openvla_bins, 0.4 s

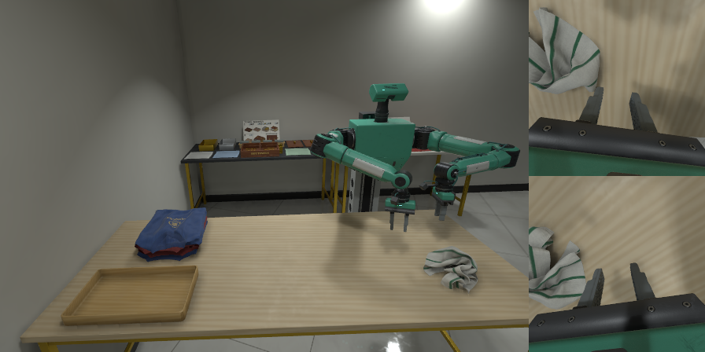R 565 218 1185, 3 98 21, -88 -7 48, 39. L 792 179 1271, 3 96 28, 18 -28 94, 40. Base. Camera 797, -3 -94 -35

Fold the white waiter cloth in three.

169 159 108 123 81 118 91 159 158 111 137 174 142 92 128 128 128
